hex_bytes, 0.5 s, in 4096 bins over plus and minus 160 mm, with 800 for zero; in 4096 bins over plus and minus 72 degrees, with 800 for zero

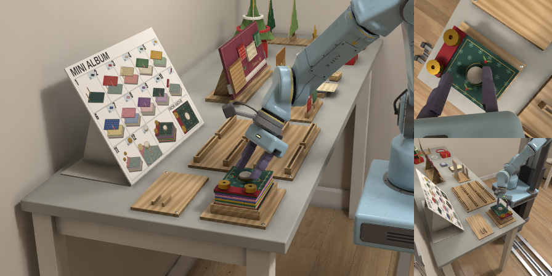R 65 606 1338, -53 81 -25, -43 0 90, 50. Camera 683, -1 38 93, 100 2 0

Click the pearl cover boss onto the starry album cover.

9697E03F18008008004FB
